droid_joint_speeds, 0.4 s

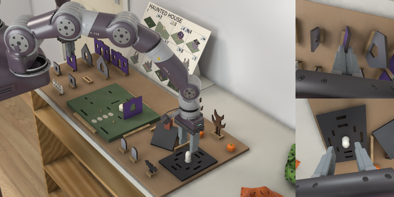R joints 44 70 15 55 0 40 -45, 429 -545 94, 0 0 -100, -1 100 0, 44. L joints 14 47 34 84 -1 15 -103, 434 284 93, 0 0 -100, 100 1 0, 5. Torso joints 846. Base. Camera -428 -1518 1107, 49 69 -54, 81 -59 -2

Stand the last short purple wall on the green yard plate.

[0.00, 0.00, 0.00, 0.00, 0.00, 0.00, 0.00, 0.53, 0.00, -0.09, -0.01, 0.06, 0.00, 0.03, 0.00, 1.00, 0.000, 0.000, 0.000, 0.000]
